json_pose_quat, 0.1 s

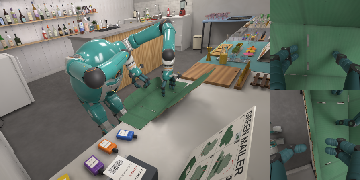R 401 16 858, 33 19 -92, 94 -7 33, 41, tips 0 -28 128, 12 30 131, -12 30 131. L 515 118 820, -4 2 -100, 2 -100 -3, 86, tips 0 53 145, 12 -50 146, -12 -50 147. Base. Camera 979 -674 1326, -61 64 -47, 76 64 -11
{"right": {"position": [0.401, 0.016, 0.858], "rotation": [0.047, 0.704, 0.682, 0.191], "gripper": 0.041, "thumb": [0.000, -0.028, 0.128], "index": [0.012, 0.030, 0.131], "middle": [-0.012, 0.030, 0.131]}, "left": {"position": [0.515, 0.118, 0.820], "rotation": [0.013, -1.000, -0.008, 0.021], "gripper": 0.086, "thumb": [0.000, 0.053, 0.145], "index": [0.012, -0.050, 0.146], "middle": [-0.012, -0.050, 0.147]}, "base": [0.000, 0.000, 0.000]}

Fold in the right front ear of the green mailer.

{"right": {"position": [0.384, -0.009, 0.880], "rotation": [0.003, 0.704, 0.681, 0.200], "gripper": 0.045, "thumb": [0.000, -0.031, 0.130]}, "left": {"position": [0.513, 0.118, 0.812], "rotation": [0.028, -0.999, -0.006, 0.025], "gripper": 0.087, "thumb": [0.000, 0.054, 0.145]}}
